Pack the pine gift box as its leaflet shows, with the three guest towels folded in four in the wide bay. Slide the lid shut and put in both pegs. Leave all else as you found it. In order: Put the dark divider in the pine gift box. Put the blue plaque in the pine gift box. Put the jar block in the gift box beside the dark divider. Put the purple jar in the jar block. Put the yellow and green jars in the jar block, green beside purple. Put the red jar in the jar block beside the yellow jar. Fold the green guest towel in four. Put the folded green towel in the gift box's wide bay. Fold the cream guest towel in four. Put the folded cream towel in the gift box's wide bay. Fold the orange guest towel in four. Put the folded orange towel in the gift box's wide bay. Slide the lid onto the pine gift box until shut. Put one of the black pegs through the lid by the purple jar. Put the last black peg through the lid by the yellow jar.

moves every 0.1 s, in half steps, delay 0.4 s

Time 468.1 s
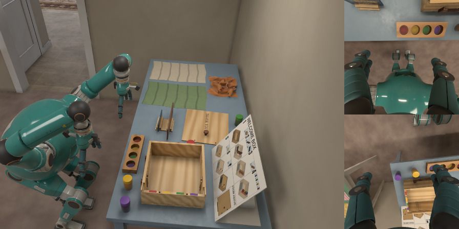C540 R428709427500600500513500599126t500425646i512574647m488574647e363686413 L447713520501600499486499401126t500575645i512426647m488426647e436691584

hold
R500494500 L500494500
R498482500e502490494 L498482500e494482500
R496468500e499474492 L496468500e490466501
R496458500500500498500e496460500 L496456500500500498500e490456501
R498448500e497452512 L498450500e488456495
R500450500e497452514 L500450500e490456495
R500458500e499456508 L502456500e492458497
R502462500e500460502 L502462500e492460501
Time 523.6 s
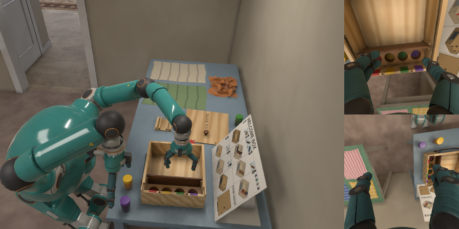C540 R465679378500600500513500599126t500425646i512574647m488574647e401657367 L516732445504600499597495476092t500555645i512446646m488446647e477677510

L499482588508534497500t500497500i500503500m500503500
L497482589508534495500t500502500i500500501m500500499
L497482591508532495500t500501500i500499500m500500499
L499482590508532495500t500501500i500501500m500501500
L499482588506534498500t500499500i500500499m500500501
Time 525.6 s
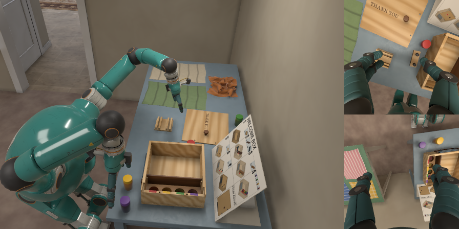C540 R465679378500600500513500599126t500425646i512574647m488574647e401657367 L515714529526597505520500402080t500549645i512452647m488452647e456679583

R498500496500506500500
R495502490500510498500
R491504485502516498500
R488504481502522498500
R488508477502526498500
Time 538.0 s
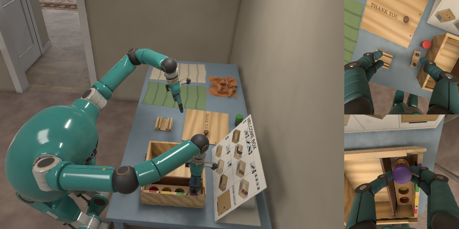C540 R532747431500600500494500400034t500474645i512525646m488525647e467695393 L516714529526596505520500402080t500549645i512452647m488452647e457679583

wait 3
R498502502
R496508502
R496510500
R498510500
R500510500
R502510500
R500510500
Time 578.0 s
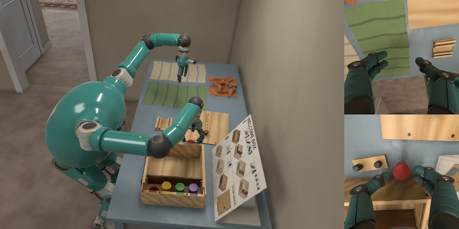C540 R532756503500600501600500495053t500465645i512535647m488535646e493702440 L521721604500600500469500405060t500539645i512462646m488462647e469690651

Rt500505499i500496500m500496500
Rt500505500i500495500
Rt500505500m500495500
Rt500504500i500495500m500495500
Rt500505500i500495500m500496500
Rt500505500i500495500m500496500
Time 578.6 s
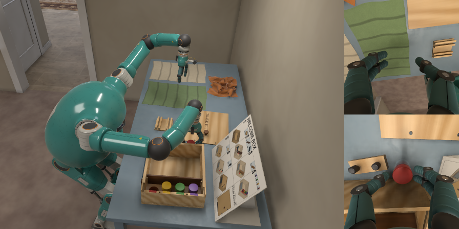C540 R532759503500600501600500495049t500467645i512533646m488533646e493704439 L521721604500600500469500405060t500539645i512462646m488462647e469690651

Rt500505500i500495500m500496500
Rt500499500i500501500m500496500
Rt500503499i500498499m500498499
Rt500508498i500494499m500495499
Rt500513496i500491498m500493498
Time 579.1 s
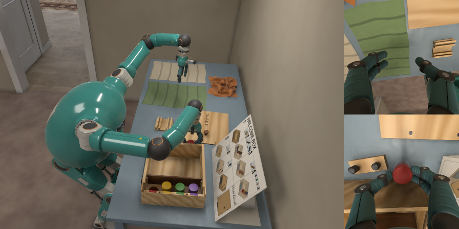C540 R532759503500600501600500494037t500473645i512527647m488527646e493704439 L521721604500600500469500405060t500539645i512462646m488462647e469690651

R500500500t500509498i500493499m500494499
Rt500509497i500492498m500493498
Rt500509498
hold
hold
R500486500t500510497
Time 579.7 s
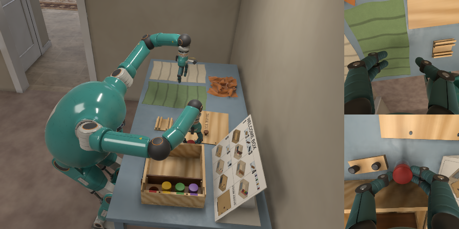C540 R532759503500600501600500495034t500475645i512526646m488526646e493704439 L521721604500600500469500405060t500539645i512462646m488462647e469690651

R500472500i500492498
R500454500t500511497m500492499e494468502
R500440500i500491498m500492498
R500432500t500512496i500490498m500491498
R500432500t500513496m500490498
R498432500
R498432500
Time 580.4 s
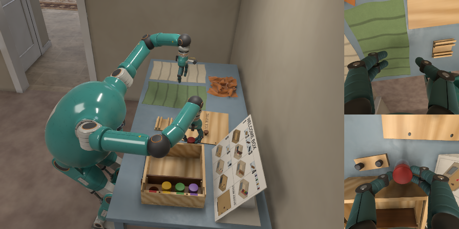C540 R532752503500600501600500494034t500475645i512526646m488526646e493701439 L521721604500600500469500405060t500539645i512462646m488462647e469689651

R498436500m500490497
R496440496
R489456483500510500500e481464488
R481474467500522500500e473462470
R472490456500530500500e470478452
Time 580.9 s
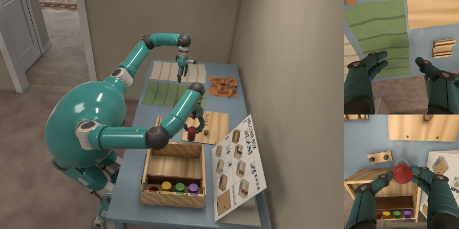C540 R532733503500600501600500494034t500475645i512526647m488526647e491692442 L521721604500600500469500405060t500539645i512462646m488462647e469689651

R468498450500532500500e471494444
R468502448500534500500e469498442
R468500448500534500500e468496446
R468500446500534500500e466498447
R468500446500534500500e464500449
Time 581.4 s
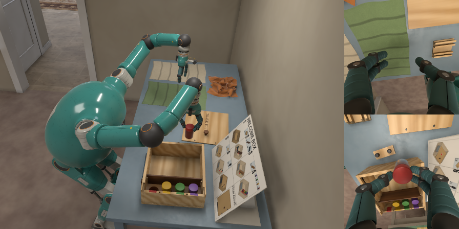C540 R527725496500600501597500478034t500475645i512526647m488526646e486684437 L521721604500600500469500405060t500539645i512462646m488462647e469690651

R468502448500534502500e462498453
R468502448500534502500
R468500448500532500500
R466500449500532500500
R468500448500534500500
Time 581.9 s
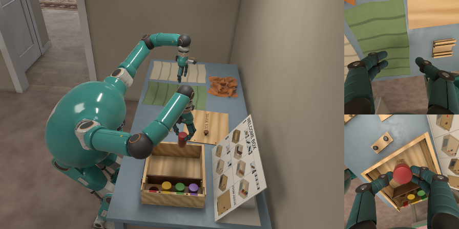C540 R518726481501600501585500448034t500475645i512526647m488526646e477684422 L521721604500600500469500405060t500539645i512462646m488462647e469689651

R468500446500534500500
R468500446500534502500
R468500448500534502500
R468502448498534502500
R466502449498534500500
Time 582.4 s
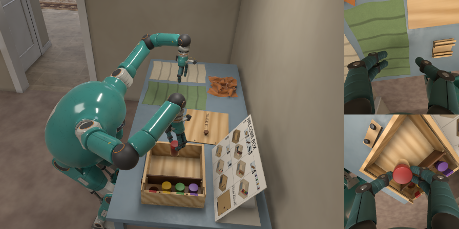C540 R509726467501600501564500423034t500475645i512526647m488526646e465684409 L521721604500600500469500405060t500539645i512462646m488462647e469690651

R466500449500532500500
R468500446500532500500
R468500448500534500500
R468500448500534500500
R468500448500532502500
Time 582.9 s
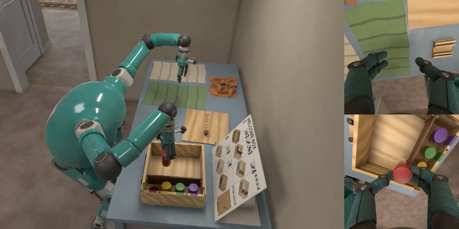C540 R500726452501600501537500407034t500475645i512526647m488526646e452686400 L521721604500600500469500405060t500539645i512462646m488462647e469690651

R468502452500530502500
R475508464500526500500
R484516475498518500500
R493526487498510500500
R497534492
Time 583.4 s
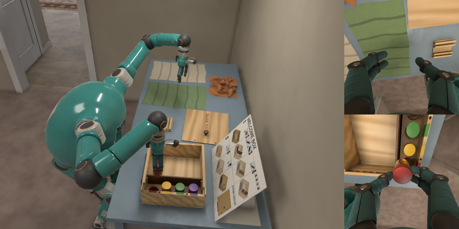C540 R491727438501600501506501400034t500475645i512526647m488526646e437689393 L521721604500600500469500405060t500539645i512462646m488462647e469690651

R500540498
R500544500
R500544500
R500542500
R500536500
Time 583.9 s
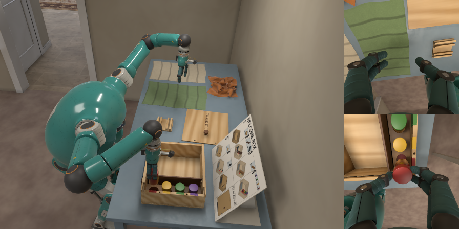C540 R488733433501600500494500400034t500475645i512526647m488526646e429692390 L521721604500600500469500405060t500539645i512462646m488462647e469690651

R500528500
R500516500
hold
hold
hold
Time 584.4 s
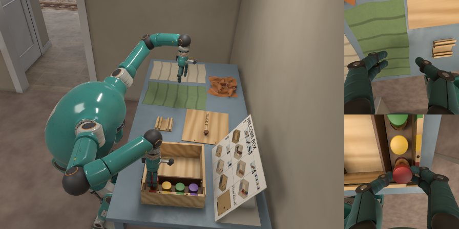C540 R488745433501600500494500400034t500475645i512526647m488526646e427694390 L521721604500600500469500405060t500539645i512462646m488462647e469690651

R502504502
R502508504
R500512504
R500512502
R500512502
R500512502
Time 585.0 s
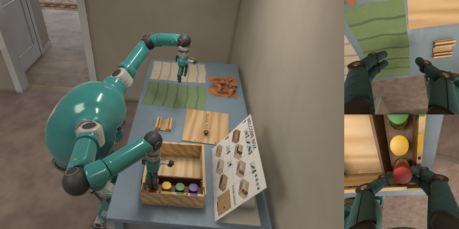C540 R488747433501600500494500400034t500475645i512526647m488526646e427694390 L521721604500600500469500405060t500539645i512462646m488462647e469690651

R500512500
R500510500
R500506500
hold
hold
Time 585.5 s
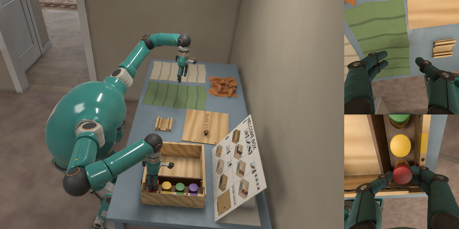C540 R488750434501600500494500400034t500475645i512526647m488526646e427695390 L521721604500600500469500405060t500539645i512462646m488462647e469690651

Rt500509497i500492498m500493498
Rt500503499i500497499m500497499
Rt500499500i500501500m500501500
Rt500498500i500502500m500502500
Rt500497500i500504500m500503500
Rm500503500
hold
Ri500503500
Ri500504500m500502500
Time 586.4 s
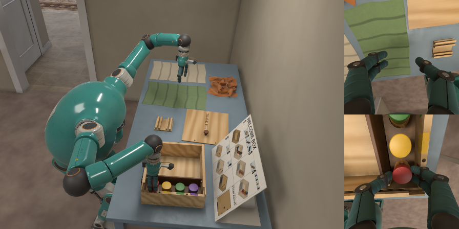C540 R488751434501600500494500400037t500473645i512527647m488527646e427695389 L521721604500600500469500405060t500539645i512462646m488462647e469690651

Rm500503500
hold
Ri500504501
Ri500504501
Rm500503501
Ri500505501
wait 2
R500488498m500503500 L502500494500504500500
R500474498 L505500490500508500500t500499500i500501500m500501500
R500460498t500499500i500501500m500500499 L507500483500512500500
R500450500i500497500m500498500 L508502477500516500500
R502448502i500497499 L510502471500520500500t500496500i500503500m500503500
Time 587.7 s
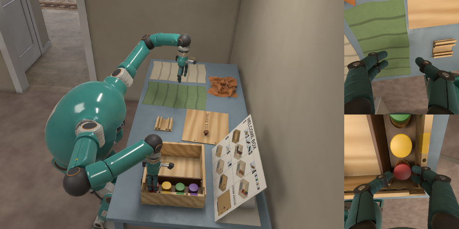C540 R488751434501600500494500400042t500471645i512530647m488530647e427695389 L521721605500600500469500405060t500539645i512462646m488462647e469690651

R502454504t500499500 L513502465500522500500t500499500i500502500m500502500
R509462507500492502500 L515502463500524500500t500496500i500503500m500503500
R515470511500484502500i500499500m500499500 L515502461500526500500t500499500i500501500m500501500e522484478
R524480520500476500500e531486510 L515502461498528500500
R530490526500470500500 L515502461498528500500
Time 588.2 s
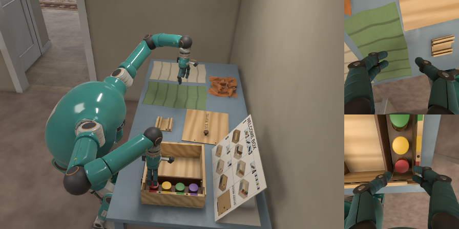C540 R488741434501600500494500400044t500470645i512532647m488531646e428694390 L523721600500600500459500409058t500538645i512463646m488463647e473688648

R534494529500466500500 L515502463500526500500i500501500m500501500
R536496529500466500500 L515504461500526500500i500500501
R536494529500466500500t500501500i500499500 L515502461500526500500t500496500i500503500m500503500
R534494529500466500500 L515502461500526500500t500498500m500502500
R534494529500466500500 L515502463498526500500t500496499i500504499m500503499
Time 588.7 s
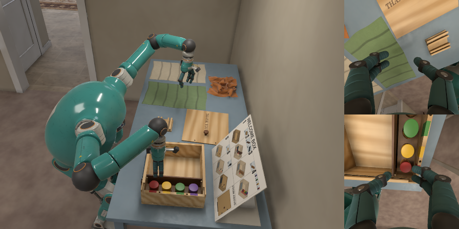C540 R493733438501600500511500401043t500469645i512530646m488530647e436691392 L527722589500600500436500423053t500535645i512465646m488465647e479684642

R534494529500468500500 L513502463498528500500t500500501i500501500m500501500
R534494529500468500500m500499500 L513502461500528500500t500500501i500501500m500501500
R534496529500466498500 L515502461500526500500
R534496529500466498500e536492525 L515502461500526500500t500496499i500503500m500503500
R534494529500466500500 L515502461498526498500t500499499i500500501m500500501
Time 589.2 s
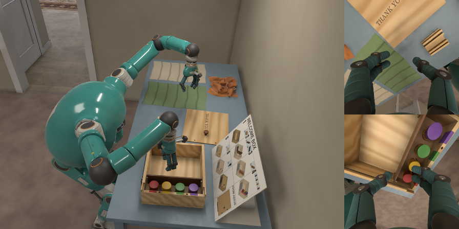C540 R503731446500600500543500410042t500470645i512529647m488530647e449689397 L531722578500600500419500441048t500533645i512467646m488467646e487683635

R534492529500466500500t500504499i500497499m500497499 L515502461498526498500t500495499i500503500m500503500
R534494529500466500500t500501500i500499500m500499500 L515502461500526500500t500499500i500501500m500501500e519492468
R534496529500468500500 L515502461500528500500t500496500i500503499m500503499
R534496529500468500500 L515502461500528500500t500500501i500501500m500501500
R534494529500466500500 L515504463500526500500t500501500i500501500m500501500
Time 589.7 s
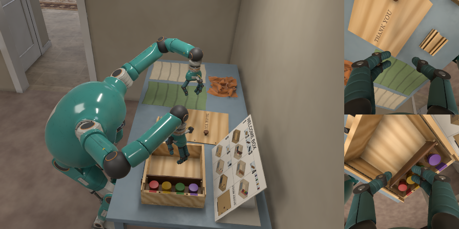C540 R513730454500600500569500428042t500470645i512529647m488529647e460688404 L535723567500600500407500464044t500531645i512469647m488469647e494682627

R536494529500466500500 L515502463500526500500t500501500
R534494529500468500500 L513502463500526500500i500501500m500501500
R532494529500468500500 L513502465500524500500i500501500m500500501
R530494526500470498500i500499500m500499500 L512502471498520500500t500496500i500503500m500503500
R526496522500474498500 L508502475498516500500t500500501i500501500m500501500
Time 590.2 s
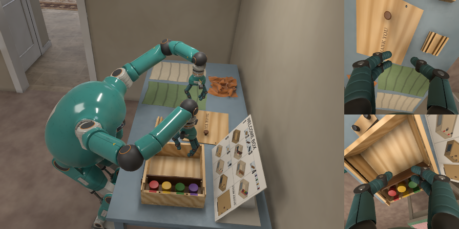C540 R522728462500600500588500453039t500471645i512528646m488528647e470688412 L539723556500600500401500489041t500529646i512471647m488471646e499682617

R519498516500482500500 L507500481500512500500t500499500
R513498511500488500500 L505500488500508498500t500501500
R506498505 L502500494500504498500
L500500498500502500500
hold
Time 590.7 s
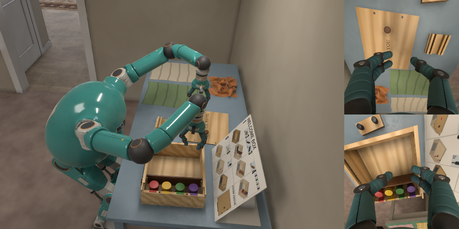C540 R531727470500600500598500481039t500471645i512528646m488527647e478688420 L542724548500600500400500510037t500527645i512473646m488473647e504682609

hold
hold
B500501500
B499504500
B498507500
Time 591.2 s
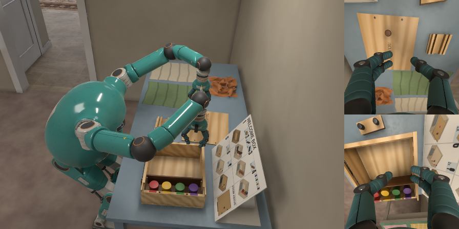C540 R533727471500600500599500486039t500471645i512527646m488527647e480688423 L543724546500600500401500514038t500528646i512473647m488473647e504682608

B498510500
B497513500
B496515500
B496517500
B496520500
B495523500
